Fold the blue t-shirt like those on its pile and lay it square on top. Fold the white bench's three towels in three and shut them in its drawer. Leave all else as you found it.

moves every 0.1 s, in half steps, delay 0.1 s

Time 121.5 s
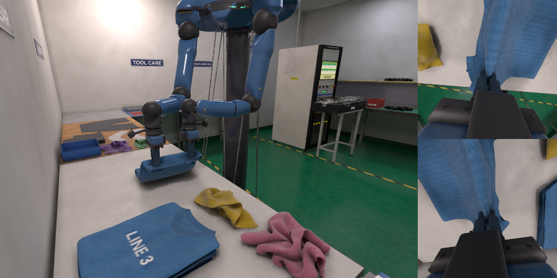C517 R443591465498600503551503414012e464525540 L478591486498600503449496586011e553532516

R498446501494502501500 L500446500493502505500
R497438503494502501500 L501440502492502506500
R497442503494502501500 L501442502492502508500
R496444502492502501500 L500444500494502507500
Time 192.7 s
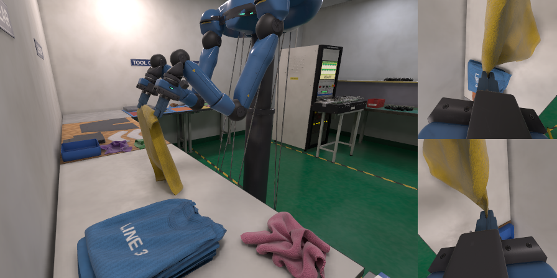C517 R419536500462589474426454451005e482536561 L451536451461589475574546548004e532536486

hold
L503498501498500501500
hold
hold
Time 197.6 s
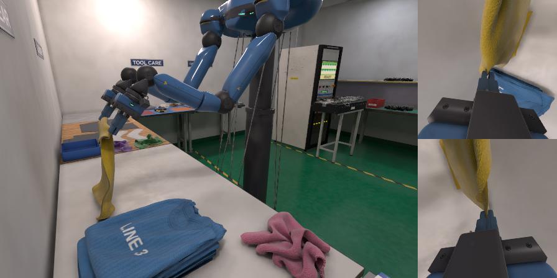C517 R385547478451580467433441456005e467526549 L419547427450580467567560545004e516526476

R540552528506502493500 L541552526505500491500
R540554528507500491500 L541556526505500491500
R541556530507500491500 L542558528505500491500
R541558530506500493500 L544558527505500491500
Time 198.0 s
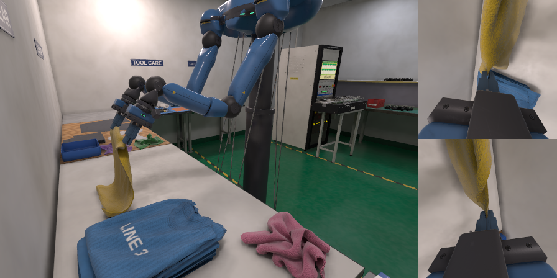C517 R394559484455584470430446453005e473531555 L428559433455584470570554546004e524532480

R544560531506500493500 L544556527505500491500
R544558531507500491500 L545556529507498491500
R544556531507500491500 L545556529507498491500
R544554531507500491500 L545554529505500491500
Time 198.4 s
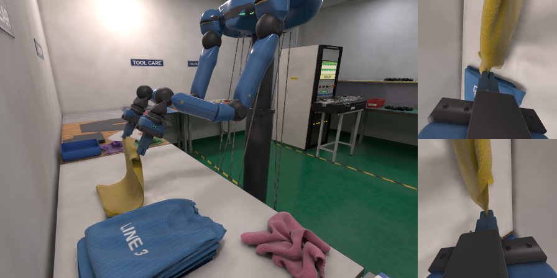C517 R403571490460588474427452451005e480536561 L437571439460588474573547549004e532536483

R544550531507500491500 L545550529505500491500
R544546531505502491500 L546548531507500491500
R546546531506502493500 L546546531507500491500
R546546532508500492500 L546544531505500491500
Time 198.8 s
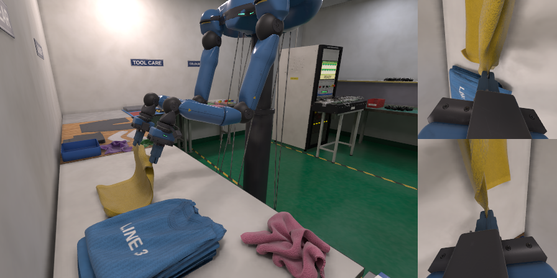C517 R413582497466591477424459450005e486539567 L447582446466591478576541551004e540539487

R544544531507500491500 L546544531506500493500
R546544531505500491500 L547544530506500493500
R546540531506500493500 L547540530505500491500
R546536532506500493500 L546536531505500491500
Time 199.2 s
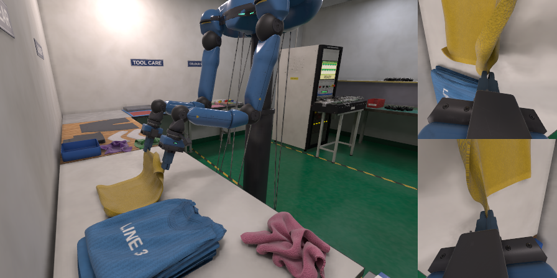C517 R423592503471594481422465448005e493541573 L457592452471594481578534552004e548541490

R546532532505500491500 L546530531505500491500
R544526531507500491500 L546524531505500491500
R544518531507500491500 L546520531506500493500
R546514531506500493500 L545514529504500494500
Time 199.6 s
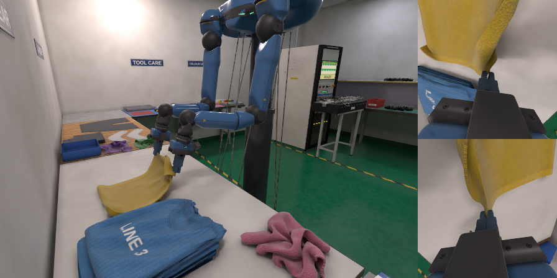C517 R433599510477596485420472447005e498543579 L467599459477596485580528553004e555543493

R546512532504500494500 L546510531504500494500
R545510533 L546510532504500494500
R544508531503500497500 L546508531504500494500
R546508531504500494500 L547508530
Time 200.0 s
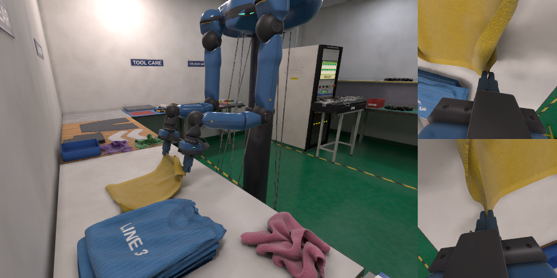C517 R443601517480597487419476446005e504543586 L477601466481597488581523554004e564543496

R546508531504500494500 L547508530502500495500
R546506532504500494500 L546506531504500494500
R546506532504500494500 L546506531504500494500
R546506532505500496500 L546506531504500494500
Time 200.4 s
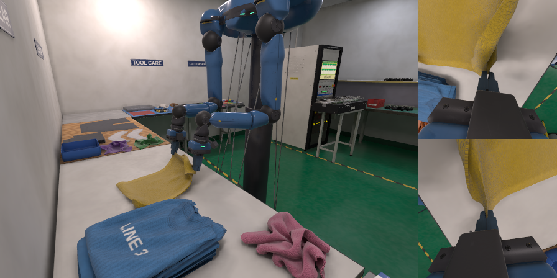C517 R454603524484598489418481446005e510543593 L487603473484598490582519555004e573543499

R546506531505500496500 L546504531505500496500
R546504531504500494500 L546504532505500496500
R546504532504500494500 L548504532502500495500
R546504532504500494500 L547504530502500495500
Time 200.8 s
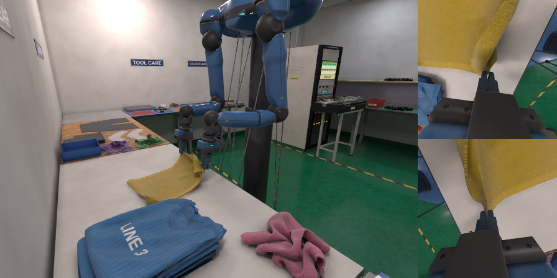C517 R464604531488599492418485445005e515541601 L498604480488599492582515555004e582541500

R546502532504500494500 L547504530504500494500
R546500532504500494500 L546502532504500494500
R543502530505500496500 L543500530504500494500
R526502520 L527500517
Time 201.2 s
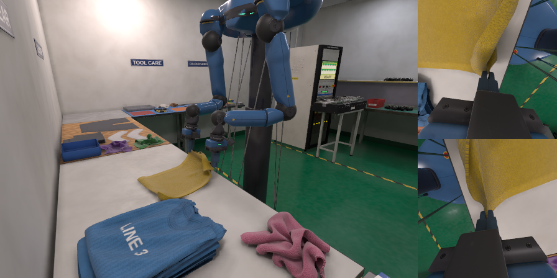C517 R475604538492599494417490445005e518539609 L508604487492599494583510555004e591539500

L509500505
hold
hold
hold
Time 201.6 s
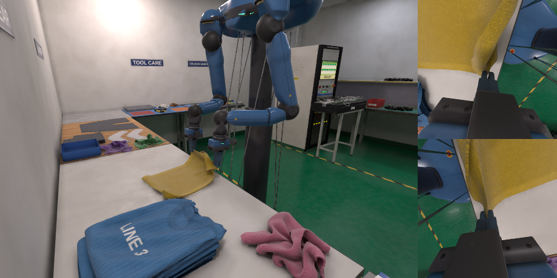C517 R477604539492600495417491445005e519538612 L510604488493600495583509555004e594538500

hold
hold
R491484484501498497500 L497484488502498499500
R484470468503494497500 L492468475503494497500
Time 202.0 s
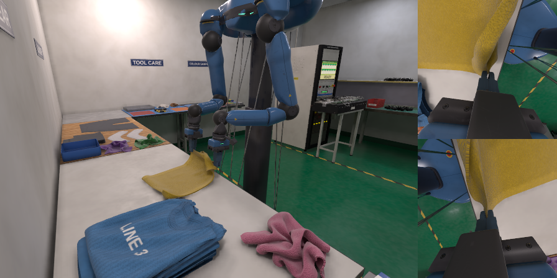C517 R476604539492600495417491445005e519538612 L510604488493600495583509555004e594538500

R481470465505494496500 L489466470502494495500
R479474466504494494500 L487470469502494495500
R480478467502494495500 L488476472503494497500
R482482468503494497500 L489480474503494497500
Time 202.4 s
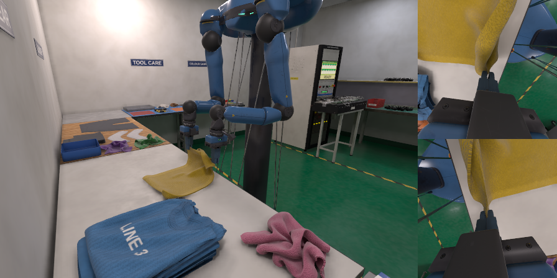C517 R472598531496600497420495441005e515541603 L508597481495600497580505560004e589540502

R483486470504494498500 L489482474502494495500
R484488472503494497500 L488486477502492495500
R483492475503492497500 L486492478503492497500
R482496477505494496500 L486496478503494497500
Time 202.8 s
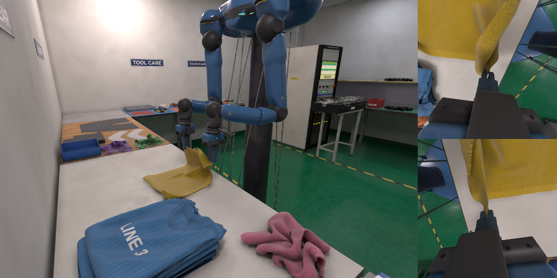C517 R468595524498600498422498437005e510543595 L505594476498600499577502564004e582541502

R482502477506496493500 L486500478504498494500
R482506477508498492500 L484506478507500491500
R484510478509500492500 L482512479507498491500
R485516480509500490500 L484514478507500491500
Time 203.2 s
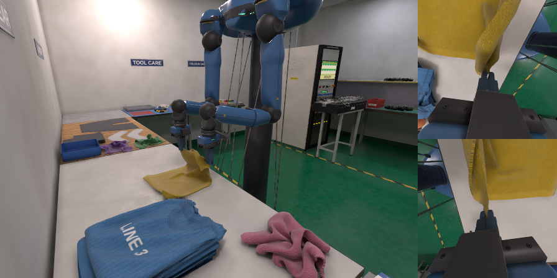C517 R464596519503600503424505435005e505543586 L501594471504600504576495565004e574543500

R487518484507500491500 L486518482507500491500
R488518488508500492500 L490518487507500491500
R492518492508500492500 L494518492508500492500
R497518497506500493500 L496520495508500492500
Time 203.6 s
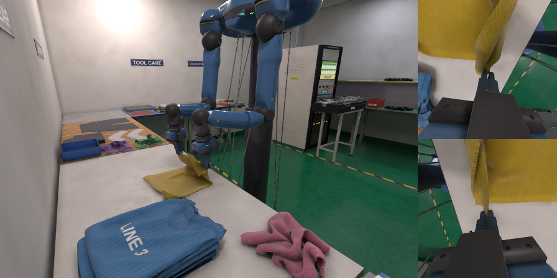C517 R461600516510599509425514436005e499543578 L499599468511599509575486564004e565543497

R497520497506500493500 L497522497506500493500
R497522497506500493500 L497522497506500493500
R497524497506500493500 L498526496506500493500
R497526497506500493500 L498528494506500493500
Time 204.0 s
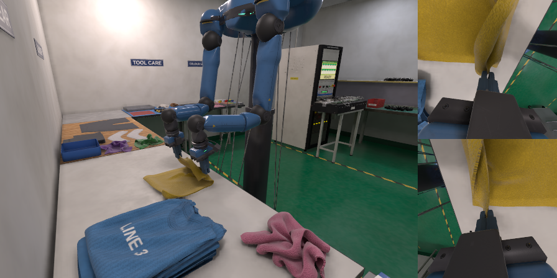C517 R460605515516598513426521436005e496542573 L498604467516598514574479564004e560543494

R497526497506500493500 L498528496506500493500
R497526499508500492500 L499530498506500493500
R500528500506500493500 L500532500506500493500
R500528500507500495500 L500530500504500494500
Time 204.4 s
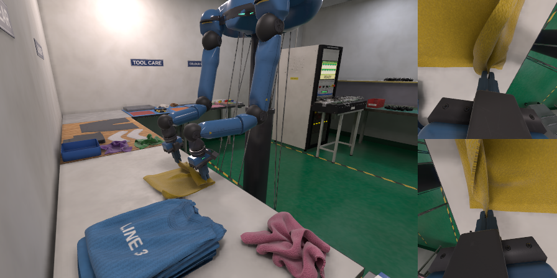C517 R460611514521596518427528438005e493540569 L497611466521596519573472562004e556543492

R500516500 L500518500
hold
R501500502
hold
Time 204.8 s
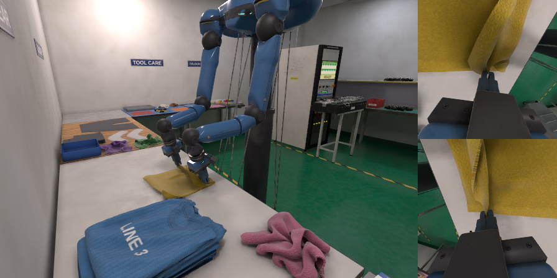C517 R460614514523595520427530438005e491540566 L497614466523595520572470562004e553542491

L500498500
L500498500502500499500
hold
hold
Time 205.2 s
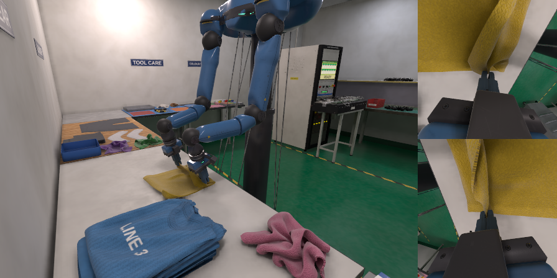C517 R460614514522595520427530438005e491540566 L497614466523595520572469562004e553542491

R500500500498498501510 L499500498497500503510
R497500499493498505522 L498500496492500508523
R497500497493500509500 L498500496491500510500
R497500497493500509535 L497500497493500509536
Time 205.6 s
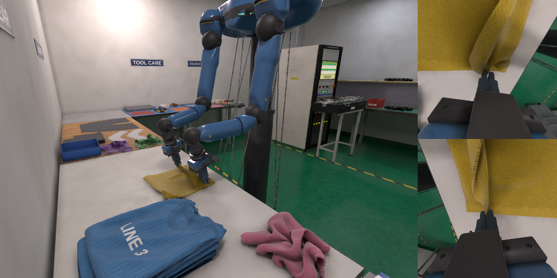C517 R459614514520597517427526437011e492540568 L497614466520597517573474563007e555542491

R494500496492500508500 L494498496492500508500
R491502493492500508509 L491500493491500508513
R489502489493500509500 L487500490493500509500
R486502487491500510500 L484500487493500509500
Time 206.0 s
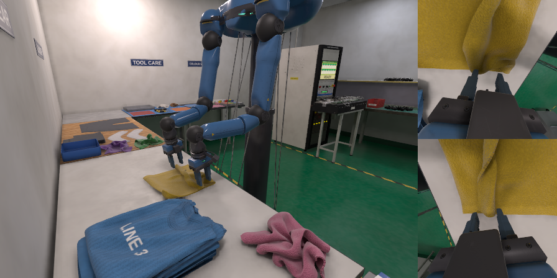C517 R458614513513598512425518436042e494541570 L495614465513599511575483564041e558543493

R478504483491500508500 L480502484492500508500
R472504479492500508500 L475504482492500508500
R470504476493500509500 L471502478493500509500
R470504476493500509503 L470502476493500509504
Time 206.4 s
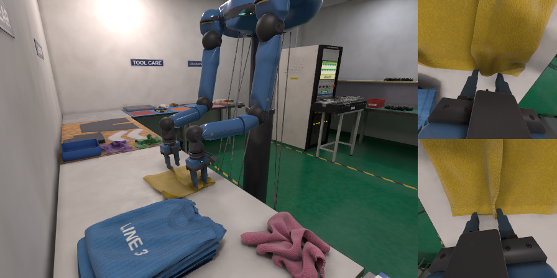C517 R453615509506600506425509435042e494541570 L490615461506600506576491565041e557543493

R470502476492500508500 L470502476492500508500
R471500478492500508504 L472500479492500508505
R474496479494500507500 L473496483492500508500
R477492482496500506505 L474492485496500506500
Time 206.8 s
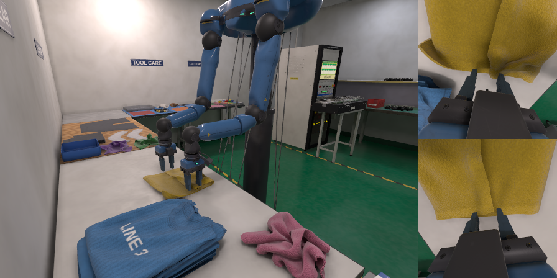C517 R446616503500600500424500435042e491540567 L484615456500600500576500565046e554542491

R477486482496500506500 L474488485497500503500
R477480482495500504500 L475482482495500504500
R477474482497500503500 L476474484495500504500
R477468482497500503500 L475470487497500503503
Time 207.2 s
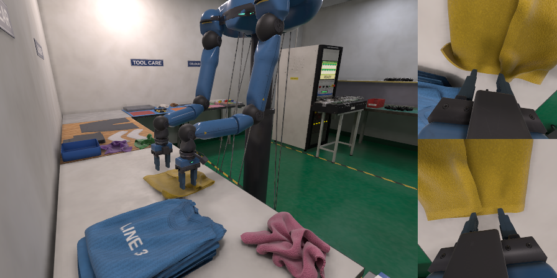C517 R441612499497600497424496435047e489539565 L478612452497600497576505565046e551542490

R479464481495500504500 L475466487498500505500
R480460483495500504503 L475462487496500506504
R480456483497500503500 L477460488495500504500
R482458484497500503500 L477460488
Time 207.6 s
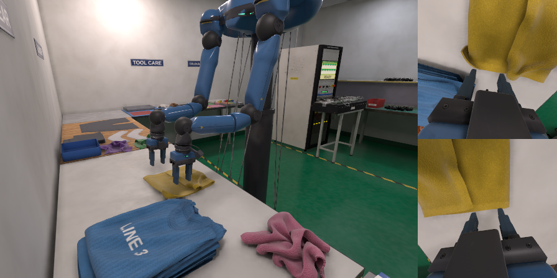C517 R436604495494600494425492435047e487538562 L472604449493600495576509565050e548541488

R489474489 L486476493498500501500
L495492498
hold
hold
hold
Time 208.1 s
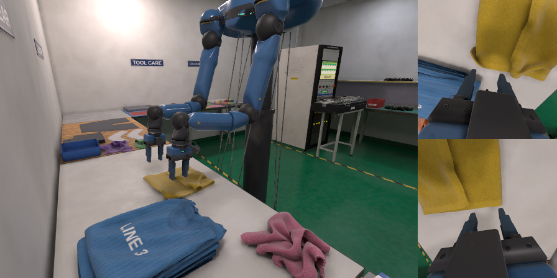C517 R434599493493600493425490435050e486537561 L470599448492599493576510565050e546541487

R500500500
hold
hold
hold
R494512492501502502500 L482510494501488502500
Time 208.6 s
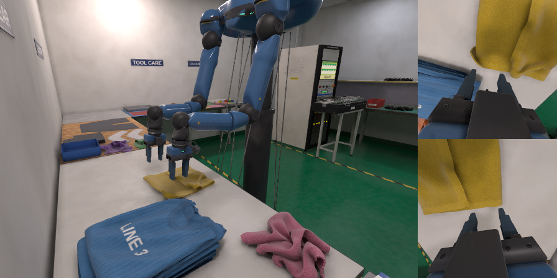C517 R434600493493599493425490435050e486537561 L470600448492599493576510565050e546541487

R487526484501504502500 L466522486503476501500
R485530480500506500500 L461526484502472499500
R486530482 L465526484502474499497
R488528488500504500500 L474524489503474501500
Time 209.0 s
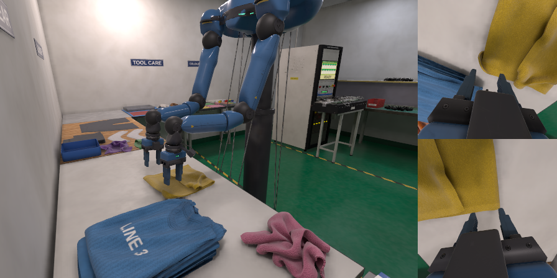C517 R431605490492599494423490437050e484536557 L463604446493600493563509577050e540539485

R493528494500504500500 L484524494503474501500
R498524496 L492526497500484500500
R500524500 L496524500
R499526498 L498526501
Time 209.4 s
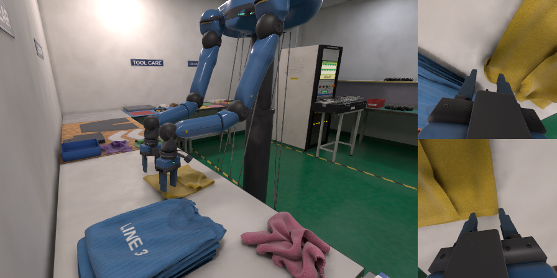C517 R429611488492599494421490439050e481534554 L459610444494600493551508585047e534536482

R499526498 L497528499
R499524498 L497528499
R500524500 L500528500
R500524500 L500528500
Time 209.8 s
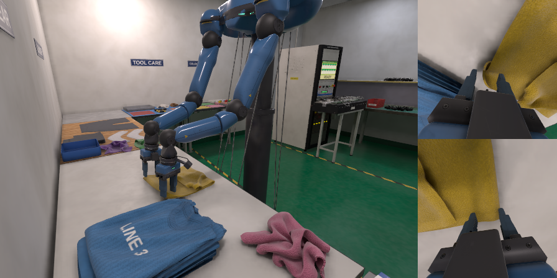C517 R429617488492599494421490439050e480532552 L459617444494600493552509585047e532535481

R500520500 L500526500
R501512502 L500516500
R501504502500502500497
hold
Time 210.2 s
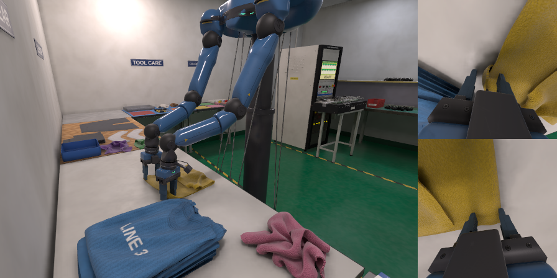C517 R429620488492599494421490439049e478531550 L459620444494600493552509585047e530534480

R500504500500500500500
hold
hold
hold
